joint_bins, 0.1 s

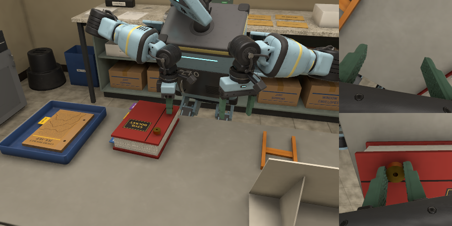R joints 151 19 -107 110 114 -75 159, 426 -36 84, 0 1 -100, 97 25 0, 24. L joints 139 44 -85 103 106 -103 -87, 495 214 158, -1 0 -100, 53 -85 0, 80. Torso joints 321. Base. Camera 1272 280 632, -79 -30 -53, -35 94 -1

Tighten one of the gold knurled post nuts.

122 129 134 128 124 122 90 92 128 128 128 128 128 128 128 186 128 128 128 128
